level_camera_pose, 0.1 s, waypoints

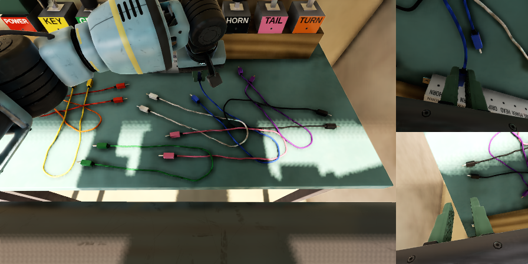R 412 247 244, 0 95 31, -100 0 1, 27. L 4 386 405, -2 95 31, -99 1 -12, 11. Base. Head 0 60. Camera 458, 0 87 50, 100 0 0
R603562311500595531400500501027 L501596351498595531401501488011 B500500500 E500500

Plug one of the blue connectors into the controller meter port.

L500602356500595532400501498000 B500501500 E504499
